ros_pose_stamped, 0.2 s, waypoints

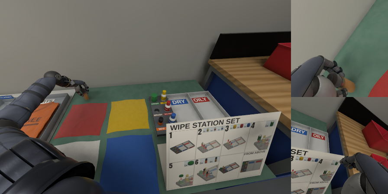R 390 -290 332, 0 0 -100, 100 0 0, 96, tips 15 -12 123, 21 106 124, 4 106 125, -13 107 122, -28 104 102. L 460 671 58, -1 0 -100, -99 -12 1, 22, tips 15 -29 124, 25 -66 125, 6 -66 125, -9 -40 59, -21 -39 53. Base. Head 24 44. Camera 125 34 566, 66 29 -69, 41 -91 0
right_pose: {position: {x: 0.3901, y: -0.2895, z: 0.3322}, orientation: {x: -0.707, y: -0.707, z: 0.000, w: 0.000}}
right_gripper: {position: 0.0960}
right_thumb: {thumb_x: 0.0149, thumb_y: -0.0120, thumb_z: 0.1231}
right_index: {index_x: 0.0211, index_y: 0.1056, index_z: 0.1242}
right_middle: {middle_x: 0.0039, middle_y: 0.1063, middle_z: 0.1253}
right_ring: {ring_x: -0.0125, ring_y: 0.1067, ring_z: 0.1216}
right_little: {little_x: -0.0282, little_y: 0.1044, little_z: 0.1022}
left_pose: {position: {x: 0.4597, y: 0.6714, z: 0.0585}, orientation: {x: 0.747, y: -0.665, z: -0.002, w: 0.003}}
left_gripper: {position: 0.0224}
left_thumb: {thumb_x: 0.0152, thumb_y: -0.0289, thumb_z: 0.1240}
left_index: {index_x: 0.0246, index_y: -0.0663, index_z: 0.1249}
left_middle: {middle_x: 0.0061, middle_y: -0.0664, middle_z: 0.1249}
left_ring: {ring_x: -0.0093, ring_y: -0.0397, ring_z: 0.0586}
left_little: {little_x: -0.0208, little_y: -0.0392, little_z: 0.0533}
base: {forward: 0.0000, left: 0.0000, turn_left: 0.000}
head: {pan: 0.419, tilt: 0.767}

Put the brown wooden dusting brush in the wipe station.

right_pose: {position: {x: 0.3903, y: -0.2898, z: 0.3322}, orientation: {x: -0.707, y: -0.707, z: 0.000, w: 0.000}}
left_pose: {position: {x: 0.4637, y: 0.6622, z: 0.0985}, orientation: {x: 0.747, y: -0.665, z: -0.002, w: 0.002}}
left_gripper: {position: 0.0076}
left_thumb: {thumb_x: 0.0163, thumb_y: -0.0457, thumb_z: 0.1188}
left_index: {index_x: 0.0229, index_y: -0.0565, index_z: 0.1223}
left_middle: {middle_x: 0.0059, middle_y: -0.0589, middle_z: 0.1221}
left_ring: {ring_x: -0.0099, ring_y: -0.0404, ring_z: 0.0574}
left_little: {little_x: -0.0207, little_y: -0.0402, little_z: 0.0514}
base: {forward: 0.0007, left: 0.0001, turn_left: 0.000}
head: {pan: 0.402, tilt: 0.766}
